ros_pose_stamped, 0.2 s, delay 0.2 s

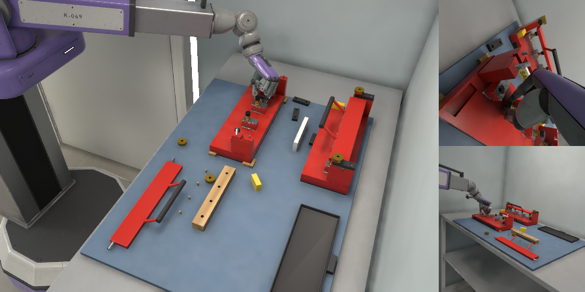R 687 319 57, -6 -44 -90, 100 0 -6, 0, tips 15 37 122, 16 62 122, 7 33 79, -8 29 71, -17 30 62. Base. Camera 1029 -627 820, -33 64 -69, 89 46 0
pose: {position: {x: 0.6868, y: 0.3191, z: 0.0568}, orientation: {x: 0.683, y: 0.694, z: -0.182, w: 0.138}}
gripper: {position: 0.0000}
thumb: {thumb_x: 0.0151, thumb_y: 0.0372, thumb_z: 0.1216}
index: {index_x: 0.0157, index_y: 0.0623, index_z: 0.1222}
middle: {middle_x: 0.0065, middle_y: 0.0327, middle_z: 0.0788}
ring: {ring_x: -0.0081, ring_y: 0.0294, ring_z: 0.0708}
little: {little_x: -0.0166, little_y: 0.0299, little_z: 0.0617}
base: {forward: 0.0000, left: 0.0000, turn_left: 0.000}

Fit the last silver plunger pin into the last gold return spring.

pose: {position: {x: 0.6859, y: 0.3235, z: 0.0591}, orientation: {x: 0.683, y: 0.694, z: -0.183, w: 0.138}}
thumb: {thumb_x: 0.0161, thumb_y: 0.0482, thumb_z: 0.1176}
index: {index_x: 0.0167, index_y: 0.0532, index_z: 0.1203}
middle: {middle_x: 0.0066, middle_y: 0.0317, middle_z: 0.0725}
ring: {ring_x: -0.0080, ring_y: 0.0282, ring_z: 0.0648}
little: {little_x: -0.0156, little_y: 0.0298, little_z: 0.0593}
base: {forward: 0.0000, left: -0.0001, turn_left: 0.000}
